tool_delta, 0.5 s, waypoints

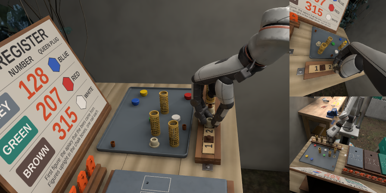R 134 447 637, -3 100 3, -69 -4 72, 7, tips 22 53 176, 34 82 178, 9 80 178, -14 61 79, -32 59 72. Camera 498, -5 50 87, 100 9 0

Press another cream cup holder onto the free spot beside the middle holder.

R500500501500500500516t500491500i499508499m500509500r500500505l500499502
